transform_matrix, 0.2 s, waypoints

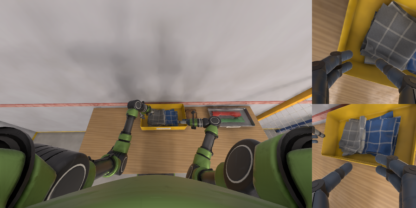R 423 -205 193, 38 53 -76, 24 -85 -47, 41, tips 0 -30 146, 12 28 147, -12 28 147. L 494 77 148, 4 1 -100, 26 -97 0, 40, tips 0 29 146, 12 -28 147, -12 -28 147. Base. Head 0 58. Camera 102 -1 978, 53 0 -85, 0 -100 0
right matrix: 0.895 0.237 0.377 0.423 0.002 -0.848 0.530 -0.205 0.446 -0.474 -0.759 0.193; gripper: 0.041; thumb: 0.000 -0.030 0.146; index: 0.012 0.028 0.147; middle: -0.012 0.028 0.147
left matrix: 0.965 0.258 0.038 0.494 0.258 -0.966 0.006 0.077 0.039 0.004 -0.999 0.148; gripper: 0.040; thumb: 0.000 0.029 0.146; index: 0.012 -0.028 0.147; middle: -0.012 -0.028 0.147
base: 0.000 0.000 0.000
head: -0.001 1.014

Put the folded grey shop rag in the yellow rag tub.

right matrix: 0.896 0.237 0.376 0.425 0.005 -0.852 0.524 -0.204 0.445 -0.467 -0.764 0.193; gripper: 0.047; thumb: 0.000 -0.032 0.146; index: 0.012 0.032 0.147; middle: -0.012 0.032 0.147
left matrix: 0.968 0.248 0.047 0.494 0.248 -0.969 0.000 0.081 0.046 0.011 -0.999 0.152; gripper: 0.047; thumb: 0.000 0.032 0.146; index: 0.012 -0.031 0.147; middle: -0.012 -0.031 0.147
